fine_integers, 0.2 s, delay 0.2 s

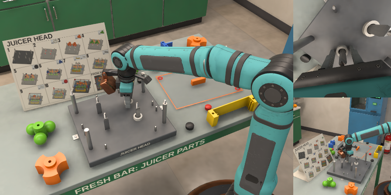R 571 237 45, 0 0 -100, -86 50 0, 48. Base. Camera -253 559 884, 66 -32 -68, -45 -89 -1
57106,23667,4471,15649,-27234,1,4755,0,0,0

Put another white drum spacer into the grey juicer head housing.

57218,23622,6929,15651,-27240,-16,4755,3,0,0
